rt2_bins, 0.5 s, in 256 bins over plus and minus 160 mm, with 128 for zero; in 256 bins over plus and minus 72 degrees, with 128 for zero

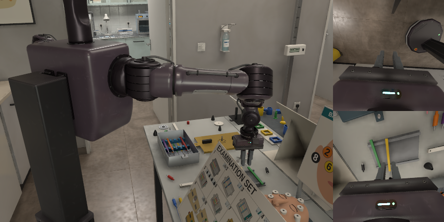R 481 -407 81, 0 0 -100, -61 79 0, 16. L 458 345 164, 0 1 -100, -70 -71 -1, 24. Base. Camera -484 -684 709, 76 53 -38, 56 -83 -3

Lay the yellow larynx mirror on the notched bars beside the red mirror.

0 130 129 101 129 128 129 218 128 128 128 128 128 128 199 128 128 128
